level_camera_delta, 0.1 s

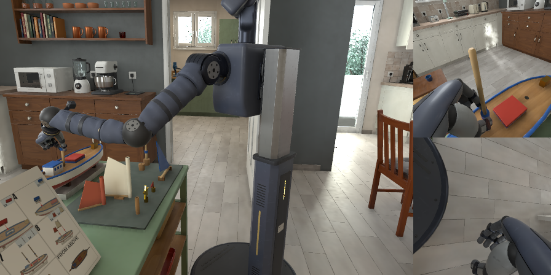R 369 870 1450, 51 81 -28, -55 56 62, 31, tips 15 24 124, 21 70 125, 4 70 125, -12 70 122, -28 73 110. L -581 356 1076, 15 87 47, 92 5 -39, 5, tips 17 -33 124, 16 -60 125, 7 -45 62, -10 -43 56, -22 -42 51. Base. Camera 1286, 0 27 96, 100 -1 0

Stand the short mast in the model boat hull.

R500500500500500500501t500500500i500500500m500500500r500501500l500500500 L500507501500500499495t501485495i502515495m500500500r500500500l500500500 B500500500
